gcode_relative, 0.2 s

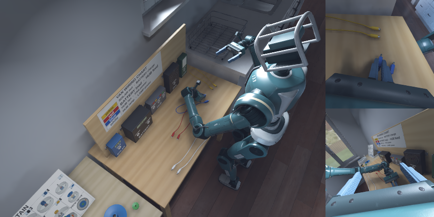R 365 -128 336, 42 90 -16, 87 -44 -23, 110. L 420 -15 32, -26 -67 -70, -94 35 0, 9. Base. Camera -8 919 1314, 39 -44 -81, -81 -58 -7

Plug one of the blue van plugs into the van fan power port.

T2 G91 G1 X3.7 Y0.5 Z24.6 A-4.9 B2.3 C0.4 S0.0
